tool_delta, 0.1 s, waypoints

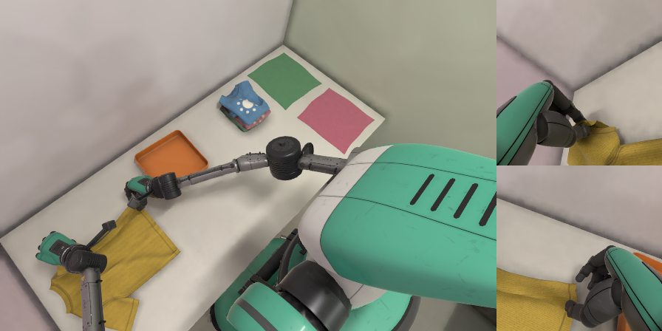R -284 940 335, -28 92 -28, -72 -1 70, 18, tips 15 23 124, 15 70 125, 6 43 74, -10 40 66, -21 39 59. L -452 913 181, -31 95 3, 85 29 -43, 0, tips 15 -38 125, 16 -52 126, 7 -45 63, -10 -43 56, -22 -42 51. Base. Camera 992, 9 88 46, 100 -10 0

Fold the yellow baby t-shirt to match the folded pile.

R502501512500501500499t500500500i500500500m501500500r500500500l500500500 L509481513498501497500t504465482i507533482m500500500r500500500l500500500 B500500500
